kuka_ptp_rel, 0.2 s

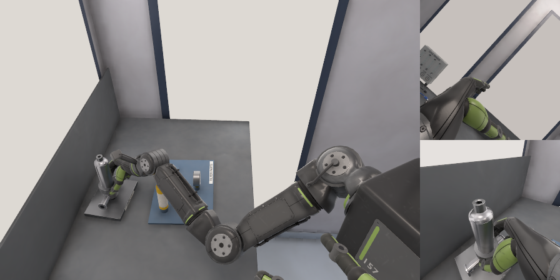R joints 54 6 67 83 -29 -60 29, 514 -656 75, 63 -4 -78, -6 -100 1, 51, tips 14 12 125, 24 79 126, 7 78 125, -10 40 63, -21 39 57. L joints 75 21 -29 141 38 -81 125, 354 -22 503, 17 -98 -2, -96 -16 -23, 96, tips 15 12 123, 21 -106 124, 4 -106 125, -13 -107 122, -28 -104 102. Torso joints 461. Base. Camera 527 105 851, -33 -68 -65, -90 44 0

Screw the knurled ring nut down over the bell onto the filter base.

R: PTP_REL {A1 3.75, A2 -4.68, A3 0.17, A4 -3.23, A5 -24.72, A6 5.82, A7 25.36}
R: GRIP(36.3)
R: SET_index({index_x -0.2, index_y -1.4, index_z -0.1})
R: SET_middle({middle_x -0.4, middle_y -1.0, middle_z -0.1})
R: SET_ring({ring_x 0.1, ring_y -0.1, ring_z -1.4})
R: SET_little({little_x 0.0, little_y 0.5, little_z -1.1})
L: PTP_REL {A1 0.09, A2 -0.09, A3 -0.09, A4 0.01, A5 -0.07, A6 -0.10, A7 0.06}
